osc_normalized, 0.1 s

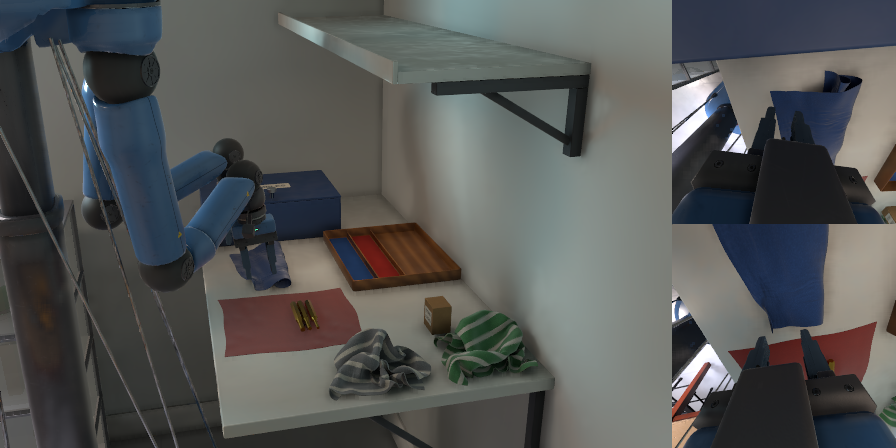R 334 71 54, 11 -1 -99, 99 -7 11, 46. L 314 282 53, 2 0 -100, 94 -33 2, 25. Base. Camera 71 -1374 709, 28 90 -35, 95 -30 -1

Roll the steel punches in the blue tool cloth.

[0.038, -0.028, -0.001, -0.005, 0.015, -0.001, -0.16, 0.024, -0.019, -0.005, 0.014, 0.004, -0.108, 0.46, 0.000, 0.000, 0.000]
